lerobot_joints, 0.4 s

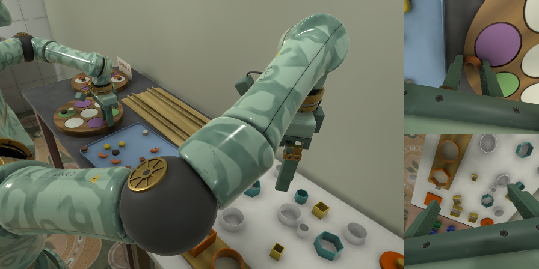R joints 155 62 -125 79 -120 134 -167, 497 -471 295, -1 0 -100, 77 64 0, 110. L joints 97 48 -90 115 117 -106 97, 473 202 40, 0 0 -100, 5 100 0, 28. Torso joints 216. Base. Camera 117 -653 634, 56 58 -59, 74 -67 5
{"right_j1.pos": 155.3, "right_j2.pos": 61.6, "right_j3.pos": -125.3, "right_j4.pos": 79.0, "right_j5.pos": -120.0, "right_j6.pos": 134.4, "right_j7.pos": -167.1, "right_grip.pos": 100, "left_j1.pos": 96.5, "left_j2.pos": 48.3, "left_j3.pos": -89.8, "left_j4.pos": 115.1, "left_j5.pos": 116.7, "left_j6.pos": -105.8, "left_j7.pos": 97.4, "left_grip.pos": 26, "t1.pos": 216.4, "forward.pos": 0.0, "left.pos": 0.0, "turn_left.pos": 0.0}

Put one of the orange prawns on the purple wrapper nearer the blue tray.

{"right_j1.pos": 155.3, "right_j2.pos": 61.6, "right_j3.pos": -125.3, "right_j4.pos": 79.1, "right_j5.pos": -120.0, "right_j6.pos": 134.4, "right_j7.pos": -167.1, "right_grip.pos": 100, "left_j1.pos": 96.7, "left_j2.pos": 48.9, "left_j3.pos": -89.5, "left_j4.pos": 115.7, "left_j5.pos": 117.3, "left_j6.pos": -106.4, "left_j7.pos": 95.6, "left_grip.pos": 25, "t1.pos": 216.4, "forward.pos": 0.0, "left.pos": -0.1, "turn_left.pos": 0.0}
